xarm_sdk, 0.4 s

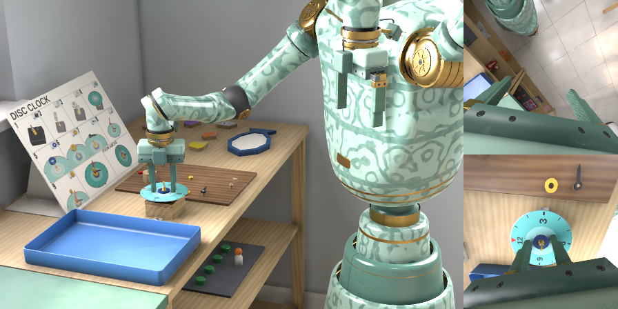R 539 -217 70, 1 -1 -100, -90 44 -1, 39. L 335 339 394, 0 0 -100, 0 100 0, 110. Base. Camera 1063 1480 825, -36 -86 -36, -92 40 -3
right.set_servo_cartesian([538.5, -217.5, 69.8, -179.6, -0.2, -116.0])
right.set_gripper_position(298)
left.set_servo_cartesian([334.8, 339.2, 394.4, 179.9, 0.1, -180.0])
left.set_gripper_position(850)
base.move(0.0, 0.0, 0.0)

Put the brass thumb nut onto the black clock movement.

right.set_servo_cartesian([538.8, -217.4, 79.3, -179.8, 0.3, -116.0])
left.set_servo_cartesian([334.8, 339.1, 394.4, 179.9, 0.1, -180.0])
